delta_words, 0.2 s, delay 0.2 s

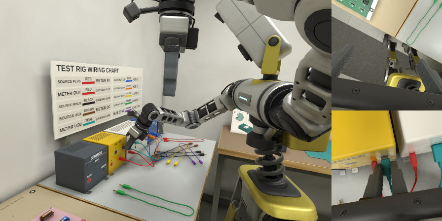R -153 354 844, -48 86 17, 34 0 94, 15. L 12 30 393, 0 100 0, 7 0 100, 110. Base. Camera 453, 1 20 98, 100 -6 0

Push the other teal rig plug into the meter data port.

R left 17 down 1 away 6 tipaway 0 close 15 L left 1 B500500500
